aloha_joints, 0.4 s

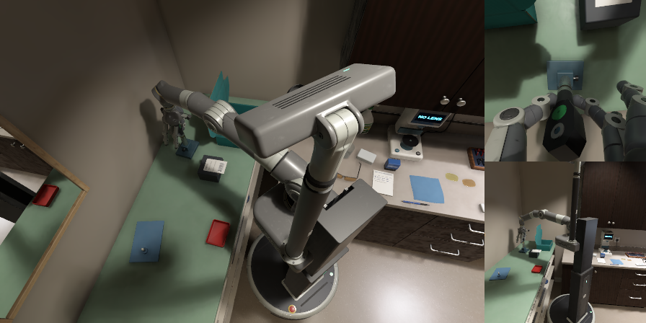R joints -14 74 -4 37 -19 82 -134, 806 166 1029, 0 0 -100, -52 85 0, 22, tips 0 -25 175, 30 94 176, 0 21 177, -30 95 176. Torso joints 952. Base. Camera -179 373 2153, 46 -27 -85, -59 -80 -7
[-0.243, 1.290, -0.077, 0.642, -0.332, 1.437, -2.336, 0.15, 0.000, -0.025, 0.175, 0.030, 0.094, 0.176, 0.000, 0.021, 0.177, -0.030, 0.095, 0.176, 0.952, 0.000, 0.000, 0.000]

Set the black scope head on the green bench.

[-0.246, 1.231, -0.083, 0.657, -0.349, 1.490, -2.346, 0.05, 0.000, -0.006, 0.168, 0.030, 0.094, 0.177, 0.000, -0.007, 0.165, -0.030, 0.095, 0.177, 0.953, 0.000, 0.000, 0.000]
